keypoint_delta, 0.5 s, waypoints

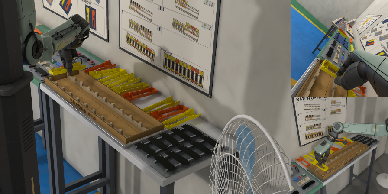R -291 802 1784, 6 99 12, -49 -7 87, 0, tips 20 48 148, 22 65 150, 8 54 76, -14 52 67. Base. Camera 870, 1 46 89, 100 -2 0

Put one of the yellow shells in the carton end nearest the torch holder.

R495508503497500501497500501t501506498i501494497m500500501r500499500 B500500500
